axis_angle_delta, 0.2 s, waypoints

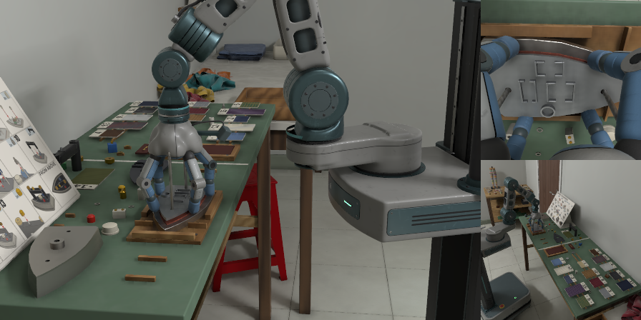R 491 -15 41, 0 0 -100, 89 45 0, 108, tips 0 -74 158, 54 0 157, 0 53 157, -69 0 158. Base. Camera 581 1165 493, -17 -94 -31, -98 19 -2

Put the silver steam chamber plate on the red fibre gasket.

position: 0.1 0.0 0.0; rotation: -0.64 0.73 -0.24 0.4; gripper: 9.3; thumb: 0.0 0.5 0.1; index: -0.9 0.0 -0.1; middle: 0.1 -0.8 -0.1; ring: 0.7 0.0 0.0
base: 0.0 0.0 0.0
